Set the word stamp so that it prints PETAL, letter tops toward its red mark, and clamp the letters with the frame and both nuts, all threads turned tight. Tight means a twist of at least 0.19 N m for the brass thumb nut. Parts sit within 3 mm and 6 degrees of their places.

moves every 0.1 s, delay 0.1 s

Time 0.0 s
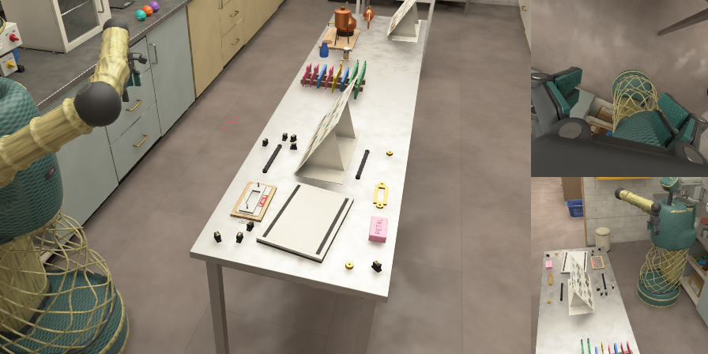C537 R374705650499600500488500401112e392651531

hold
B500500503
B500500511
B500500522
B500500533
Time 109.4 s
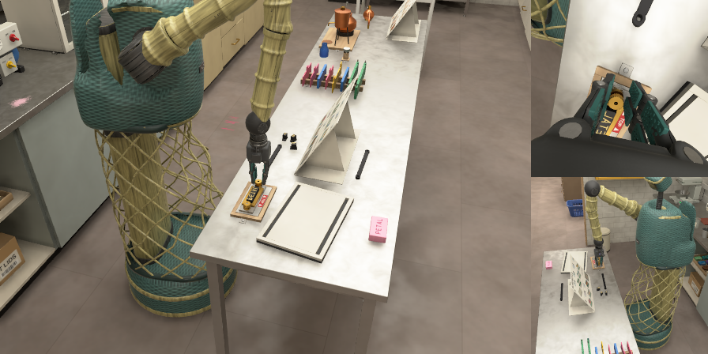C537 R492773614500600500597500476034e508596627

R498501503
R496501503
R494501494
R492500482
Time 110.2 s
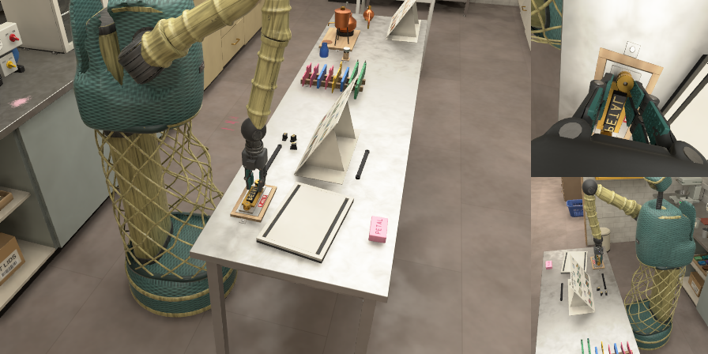C537 R488773604500600501595500470031e507597616

R511499509499500500500
R510500520
R511500525
R510500525
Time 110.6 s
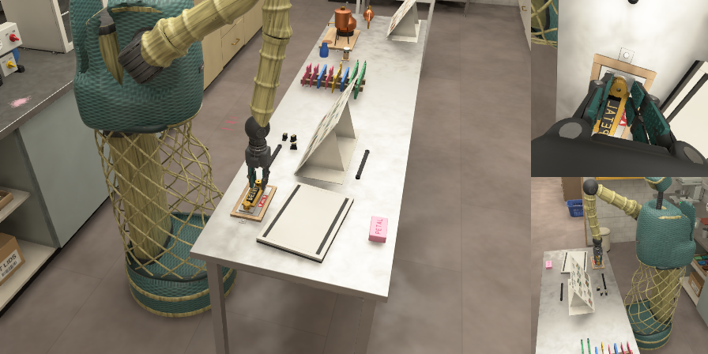C537 R492773609499600500595501470031e507597618

R502500517
R495500507
R491500493
R491500481
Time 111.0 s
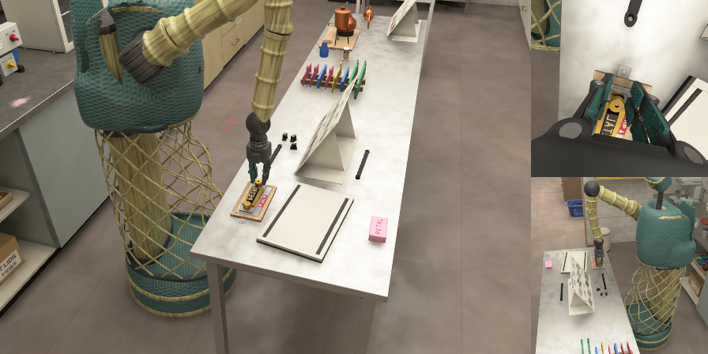C537 R491773613500600500595500470031e508597625

R490500475
R491500475
R499500484
R507499494
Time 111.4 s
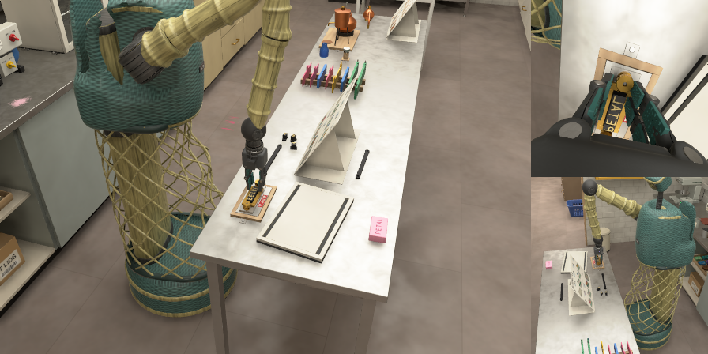C537 R489773604500600501595500470031e507597615

R511499509
R510499520
R511499526
R510500525
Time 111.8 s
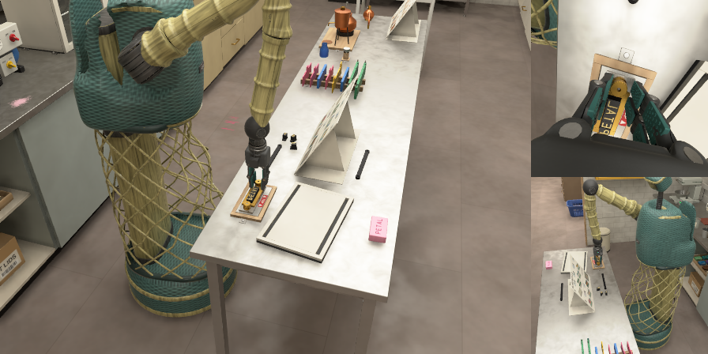C537 R492773610500600500595500470032e508597621

R503500517
R495500507
R490500492
R490500481
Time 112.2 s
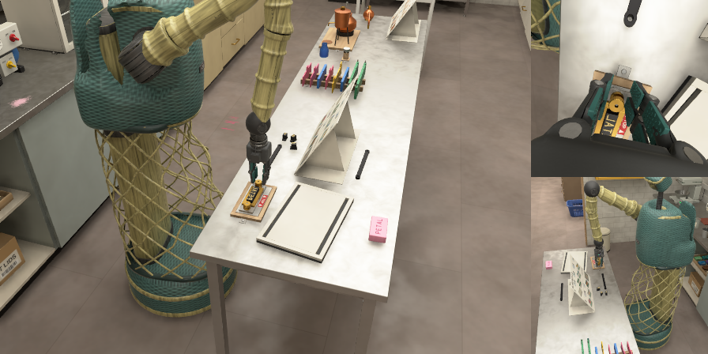C537 R492773614500600500595500470031e508597626

R490500475
R492500476
R499500484
R507499494
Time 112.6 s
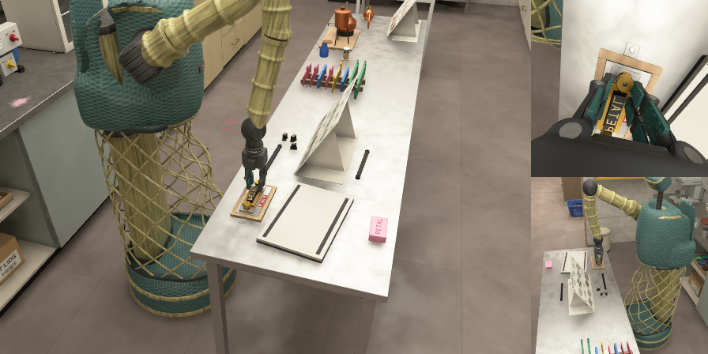C537 R489773604500600501595500470031e508597617

R511499509
R510500521
R511500525
R510499525
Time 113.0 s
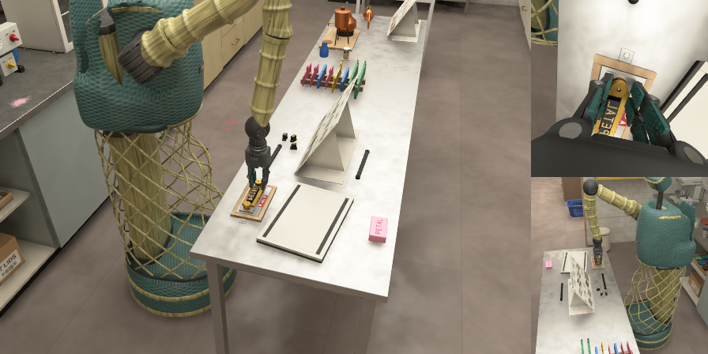C537 R492773609499600500595501470032e507597618

R503499517
R495499507
R490500493
R490501481e500502479
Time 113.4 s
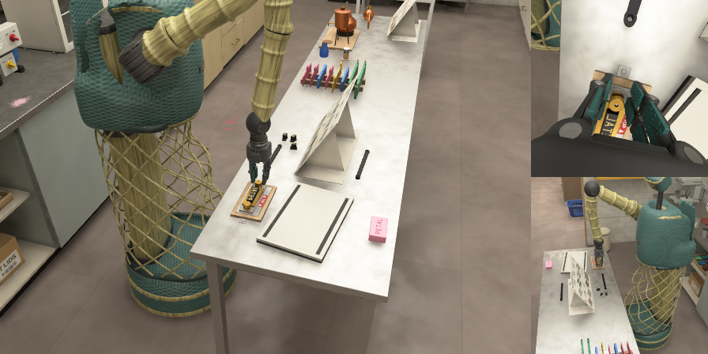C537 R491773613500600500595500470032e508597626

R490501475
R492500475
R499500484
R507499494
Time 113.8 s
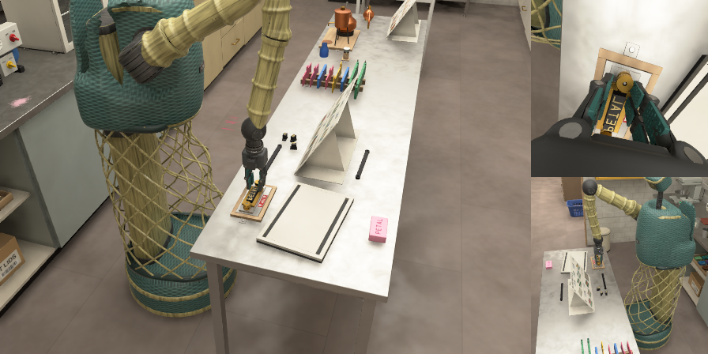C537 R489773604500600501595500470031e507597615

R510499509
R510500521
R511500526
R511499525
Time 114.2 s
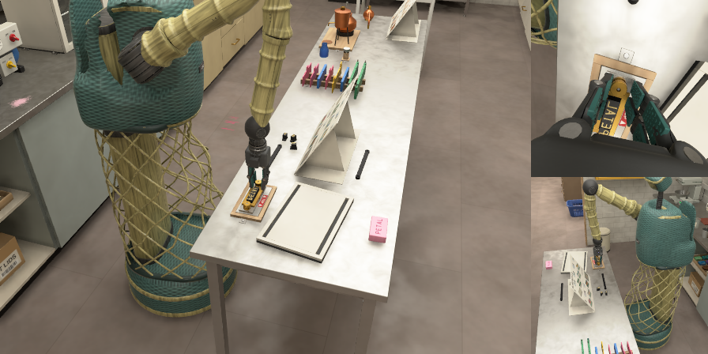C537 R492773609500600500595500470032e507597618

R507499515
hold
hold
R503500500
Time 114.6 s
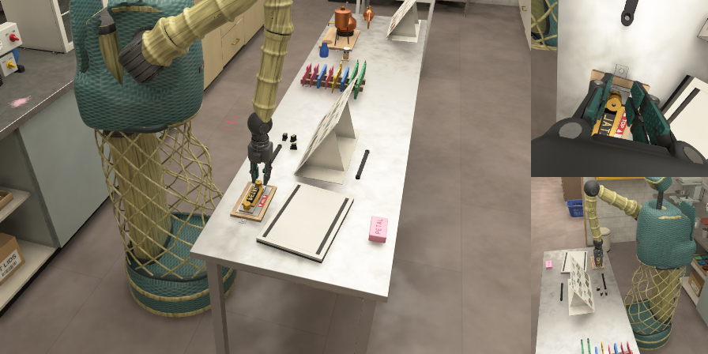C537 R493773614500600500595501469032e508596624

R502500500
R498500502
R493500501
R490500491
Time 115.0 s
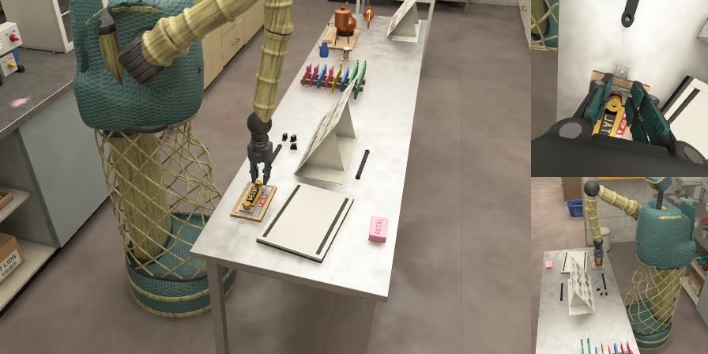C537 R492773615500600500595500470031e508597626

R490500481
R490500475
R492500475
R499500484
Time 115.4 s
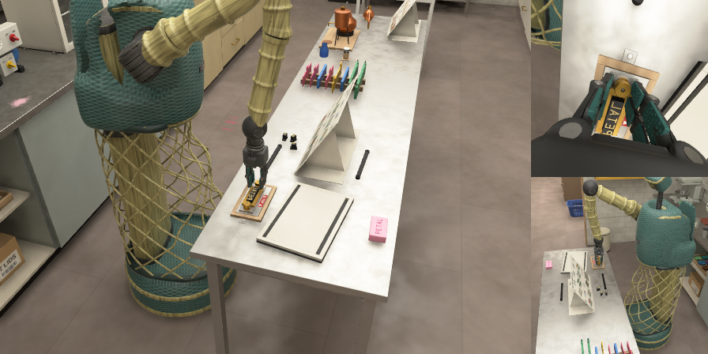C537 R489773605500600501595500470031e507597616

R507500494
R510499509
R510499521
R511499526
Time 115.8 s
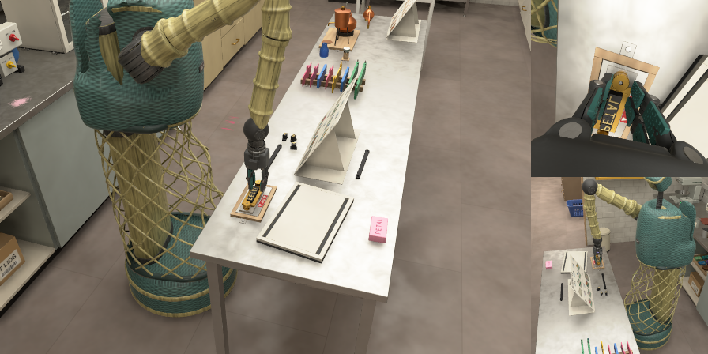C537 R491773606500600500595500470032e507597615

R510500525
R502500517
R495499507
R491500492
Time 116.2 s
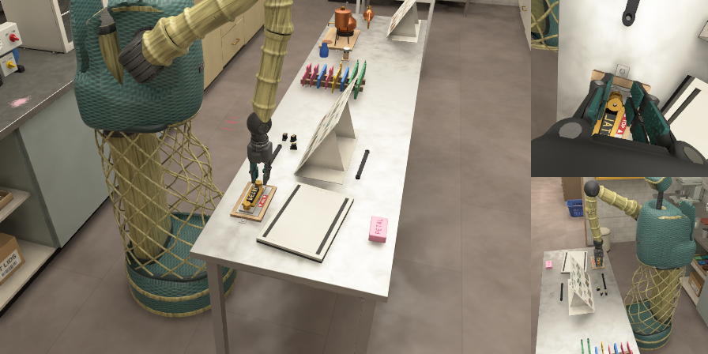C537 R492773615500600500595500470031e508597626

R490500480
R490500475
R492500476
R499500484
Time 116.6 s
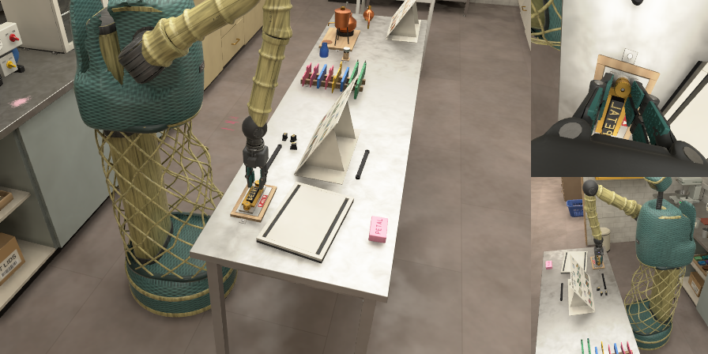C537 R489773607501600501595500470031e508597619

R507500494
R510499509
R510499520
R511499526
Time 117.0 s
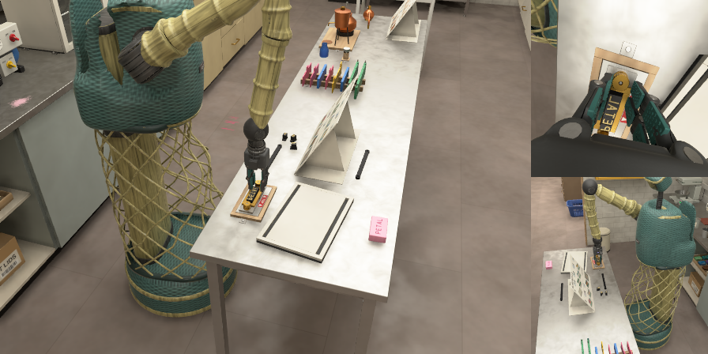C537 R491773607500600500595500470032e507597618

R510500525
R503500517
R495500507
R490500492
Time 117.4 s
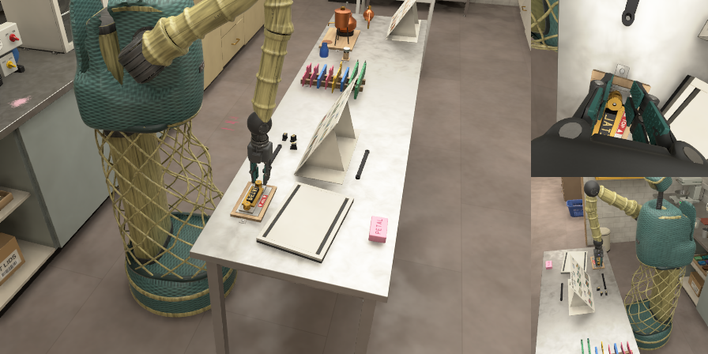C537 R493773615500600500595500470031e508597625

R490500481
R491500476
R492500475
R499500483
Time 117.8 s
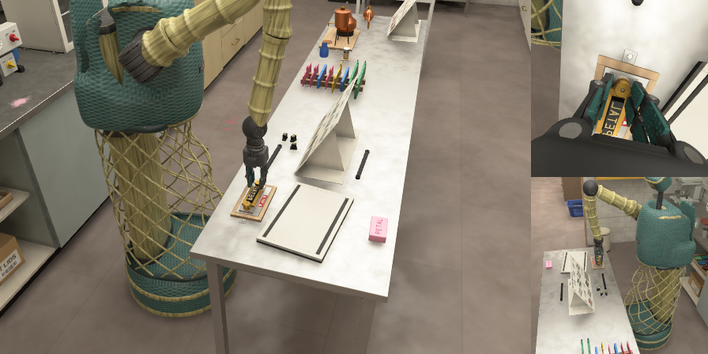C537 R489773605500600501595500470031e508597617

R507500494
R510499509
R510499521
R511499526
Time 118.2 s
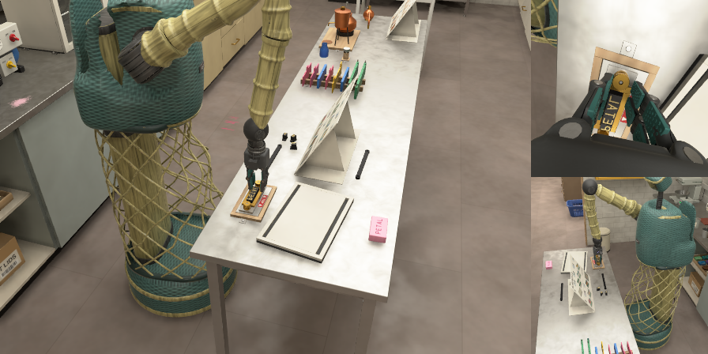C537 R491773607500600500595500470032e508597618

R510499525500498500500
R503500515500487499500
R495500505500477499482
R494500501500479500500
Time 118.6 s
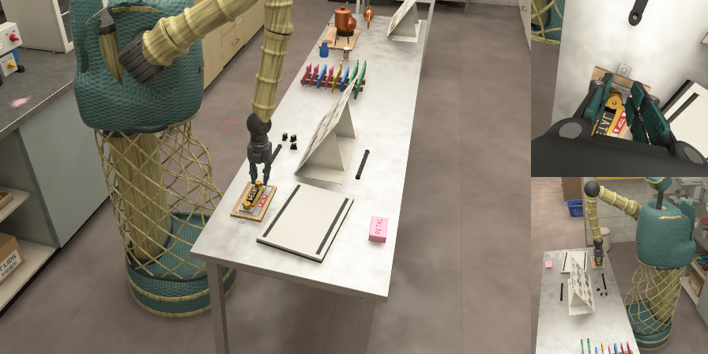C537 R492773614500600500599500488027e509597629

hold
R502500499500509499500
R505500499500524499500
R506500498500531500500
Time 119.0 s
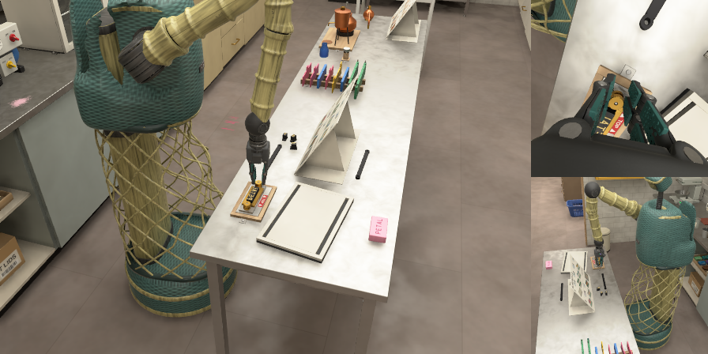C537 R492773614500600500598500479024e509597627

R506499497500531500500
R504499498500520500500
R502499499500508499500
hold
